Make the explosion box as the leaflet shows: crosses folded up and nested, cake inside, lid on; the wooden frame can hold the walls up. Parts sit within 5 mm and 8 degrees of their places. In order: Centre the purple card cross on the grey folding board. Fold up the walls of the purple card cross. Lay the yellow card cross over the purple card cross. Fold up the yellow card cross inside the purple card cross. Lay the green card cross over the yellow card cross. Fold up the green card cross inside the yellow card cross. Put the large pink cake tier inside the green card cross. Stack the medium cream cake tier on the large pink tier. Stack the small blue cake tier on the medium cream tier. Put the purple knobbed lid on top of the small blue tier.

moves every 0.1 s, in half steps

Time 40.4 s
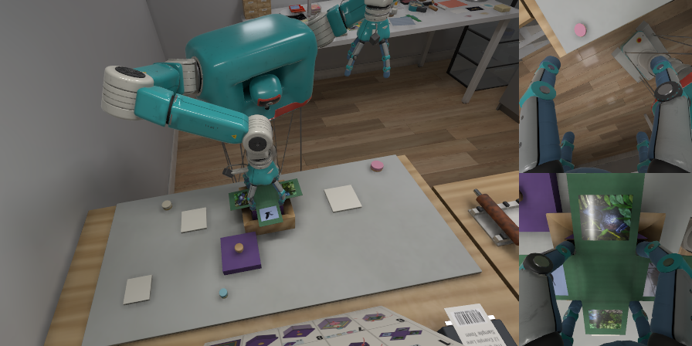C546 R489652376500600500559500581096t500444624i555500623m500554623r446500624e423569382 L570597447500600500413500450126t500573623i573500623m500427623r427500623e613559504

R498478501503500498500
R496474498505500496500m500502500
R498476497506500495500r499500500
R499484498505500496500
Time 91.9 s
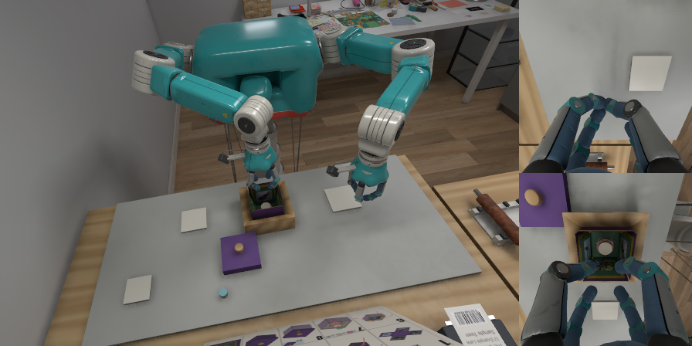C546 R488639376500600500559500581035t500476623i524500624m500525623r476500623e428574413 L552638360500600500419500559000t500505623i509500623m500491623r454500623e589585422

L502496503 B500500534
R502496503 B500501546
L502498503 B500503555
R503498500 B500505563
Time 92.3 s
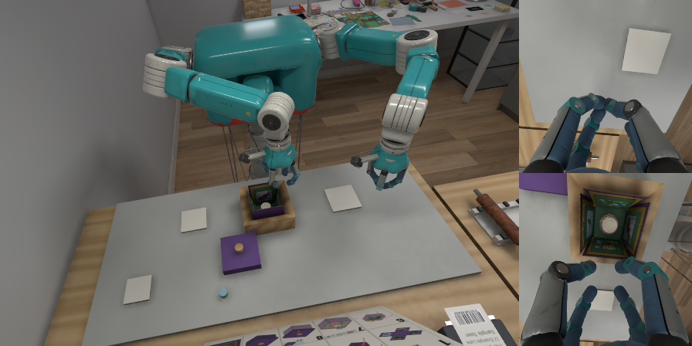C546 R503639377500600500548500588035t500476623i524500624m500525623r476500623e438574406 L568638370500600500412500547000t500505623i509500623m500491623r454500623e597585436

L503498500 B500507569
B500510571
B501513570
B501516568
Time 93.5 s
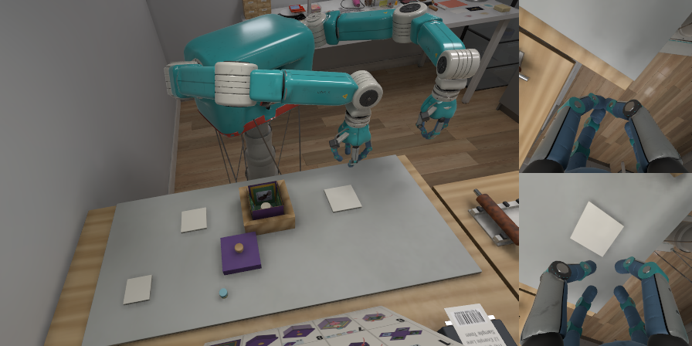C546 R550639393500600501506500600035t500476623i524500624m500525623r476500623e479574392 L612639414500600500400500505000t500505623i509500623m500491623r454500623e609586487

hold
hold
hold
hold
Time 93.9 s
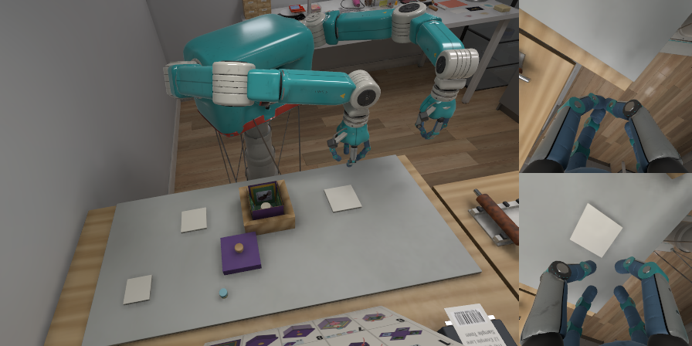C546 R550639393500600500506500600035t500476623i524500624m500525623r476500623e478574392 L612638414500600500400500505000t500505623i509500623m500491623r454500623e609585486

hold
R482500489500504500500t500501500i499500500m500499500r501500500 B500500500
R462504468500506500500
R440508452500510500500
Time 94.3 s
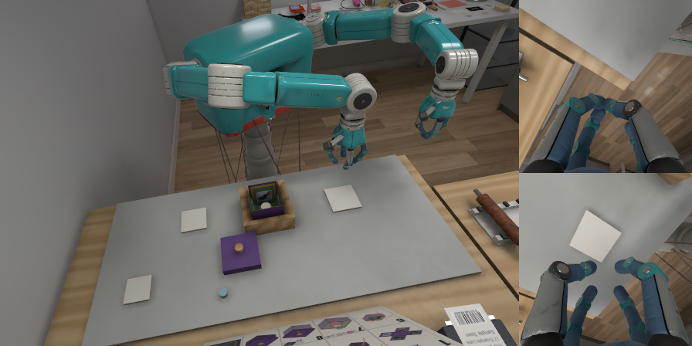C546 R546640391500600500508500600034t500477623i524500623m500524623r476500623e475574389 L612638415500600500400500505000t500505623i509500623m500491623r454500623e609585487

R426512433500514500500e432494458
R419516426500516500500e423494459 L499500496
R415512428500516500500e424498464
R416512433500514500500e428504469
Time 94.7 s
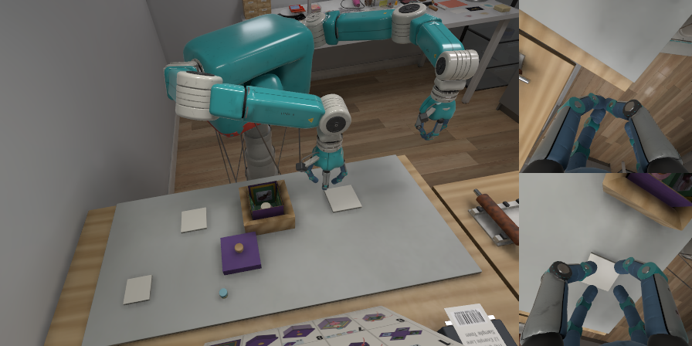C546 R529643375500600500520500598033t500477623i524500623m500524623r476500623e458573380 L612639414500600500400500505000t500505623i509500623m500491623r454500623e609586486

R422514431500514500500e432506475 L499494506
R422516428500514500500
R420516427498514501500
R418514429498514501500 L498496501
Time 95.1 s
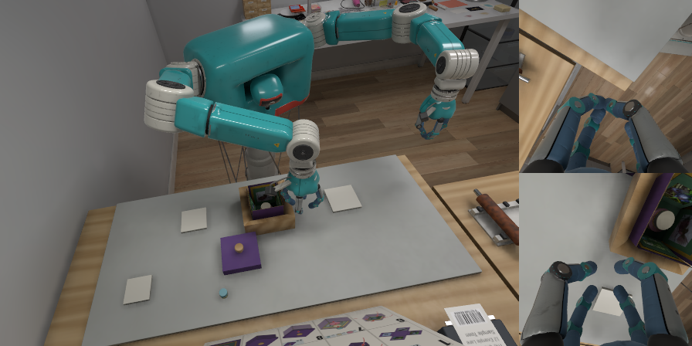C546 R511647359500600500530500595033t500477623i524500623m500524623r476500623e443575375 L612638414500600500400500505000t500505623i509500623m500491623r454500623e609585486

R418516429500516500500e440512489
R420518427500516500500e445510493
R421520429500514500500e451514494
R421520429498514501500e455518496
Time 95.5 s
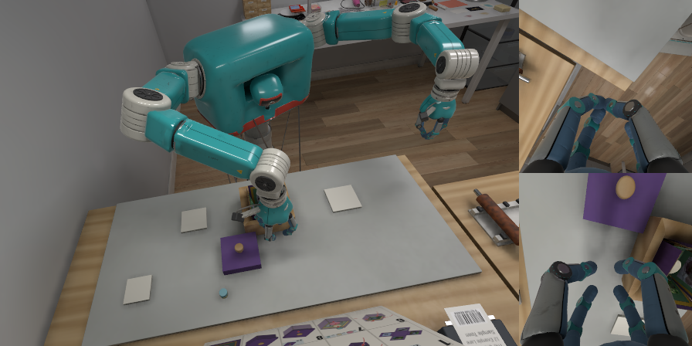C546 R495651345500600500540499592033t500477623i524500623m500524623r476500623e431578373 L612638414500600500400500505000t500505623i509500623m500491623r454500623e609585486

R419522430498516501500e462520496
R421522429500516500500e466520498
R421520429499514498500
R418520429497514500500
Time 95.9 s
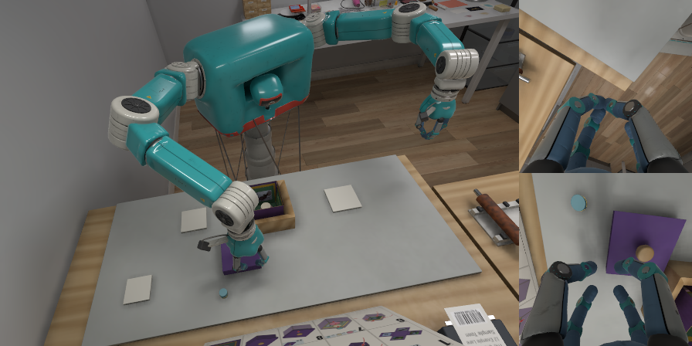C546 R478656329500600500550500587033t500477623i524500623m500524623r476500623e423583373 L612638414500600500400500505000t500505623i509500623m500491623r454500623e609585486

R423520432498514501500
R440516445500512500500
R457510462500508500500
R477502482
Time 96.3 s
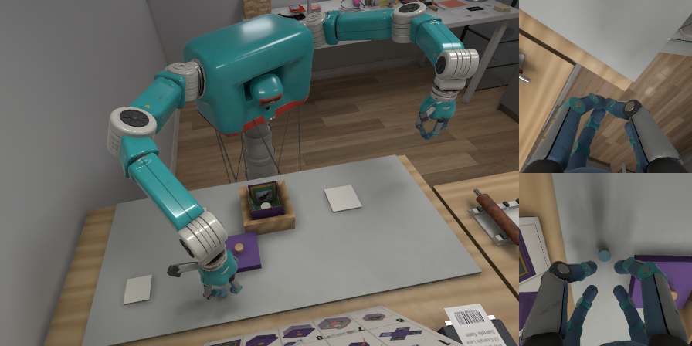C546 R462661315500600500558500581033t500477623i524500623m500524623r476500623e421589372 L612638414500600500400500505000t500505623i509500623m500491623r454500623e609585486

R492498496
hold
hold
hold
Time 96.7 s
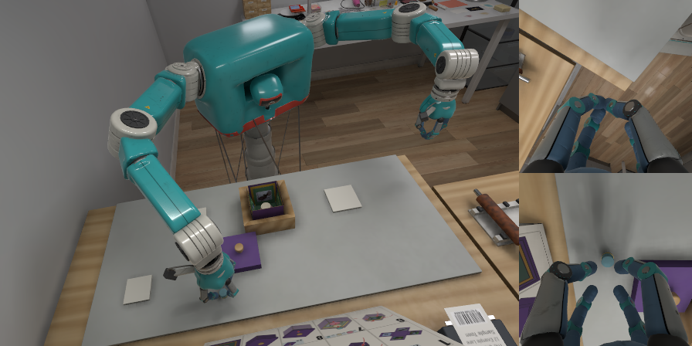C546 R461661315500600500558500581033t500477623i524500623m500524623r476500623e420589372 L612638414500600500400500505000t500505623i509500623m500491623r454500623e609585486

hold
R501496502
hold
hold
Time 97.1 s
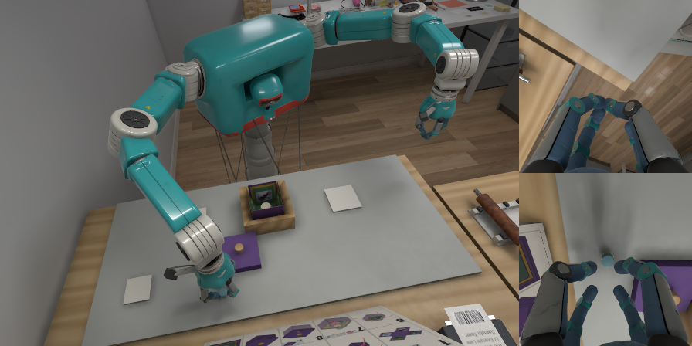C546 R461661315500600500558500581033t500477623i524500623m500524623r476500623e421589372 L612638414500600500400500505000t500505623i509500623m500491623r454500623e609585486

hold
R495518504e501500502
R491540504e500512500
R491548504
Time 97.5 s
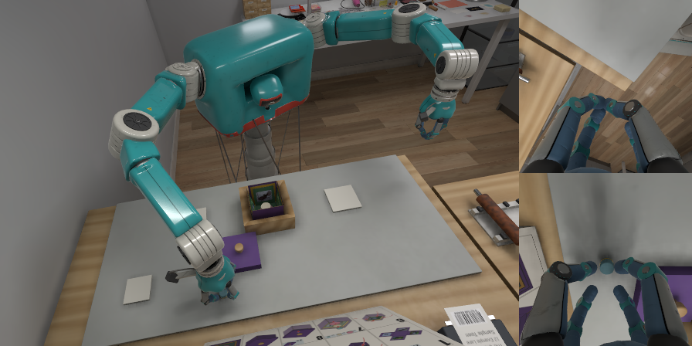C546 R460667315500600500558500581033t500477623i524500623m500524623r476500623e421590372 L612639414500600500400500506000t500505623i509500623m500491623r454500623e609586486

R494544502500502500500
R498524501
hold
hold
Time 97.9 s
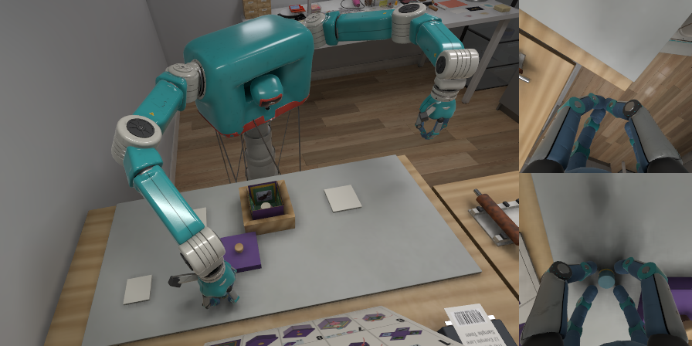C546 R460672315500600500559500581033t500477623i524500623m500524623r476500623e421593371 L612638414500600500400500505000t500505623i509500623m500491623r454500623e609586486

hold
R497496502t500505500i494500500m500495500r506500500
R495496504
Rt500505500i494500500m500494500r506500500
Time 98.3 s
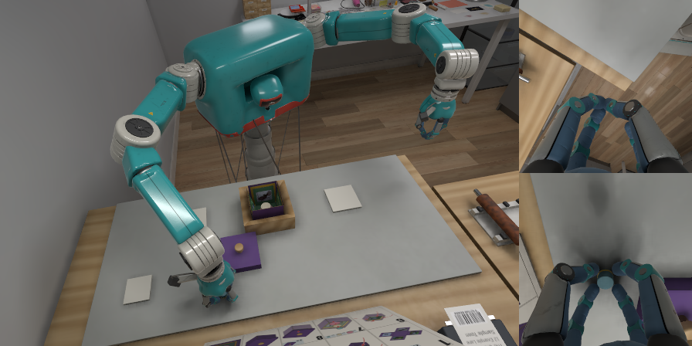C546 R459672315500600500559500581026t500481623i519500624m500520623r481500624e421593371 L612638414500600500400500505000t500505623i509500623m500491623r454500623e609586486

Rt500505500i494500500m500494500r506500500
Rt500505500i494500500m500494500r506500500
Rt500505500i494500500m500494500r506500500
Rt500505499m500494499r507500499
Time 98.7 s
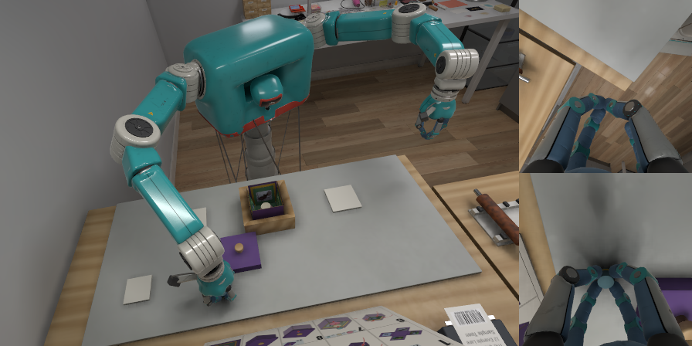C546 R459672315500600500559500581017t500485624i515500625m500516624r485500624e421593371 L612638414500600500400500505000t500505623i509500623m500491623r454500623e609586486

Rt500503498i494500497m500495497r506500497
Rm500495497
hold
hold
